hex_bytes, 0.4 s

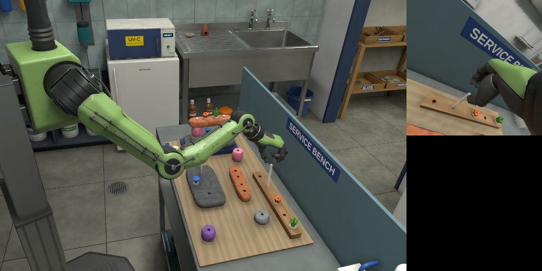R 289 737 1001, 17 99 2, 98 -17 11, 28, tips 15 25 124, 24 68 125, 6 68 125, -10 40 66. Base. Camera 1767, 2 54 84, 100 -4 0

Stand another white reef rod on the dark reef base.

7F582382C80280080BB6D800800800800800800800800800800800800800800800
